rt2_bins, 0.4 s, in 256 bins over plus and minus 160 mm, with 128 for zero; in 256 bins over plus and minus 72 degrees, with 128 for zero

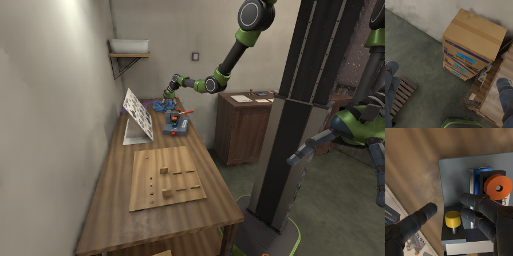R 130 -807 127, 0 0 -100, -66 75 0, 30, tips 0 -25 145, 12 23 146, -12 23 146. L 502 239 382, 64 0 -77, 0 -100 0, 126, tips 0 75 145, 12 -74 147, -12 -74 147. Base. Camera 889 239 618, -62 -64 -45, -73 69 2

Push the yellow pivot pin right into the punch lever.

0 140 125 128 128 128 128 193 128 128 128 128 128 128 128 128 128 128 128 128 128 128 128 0 128 128 128 128 128 128 128 128 128 128 128 128
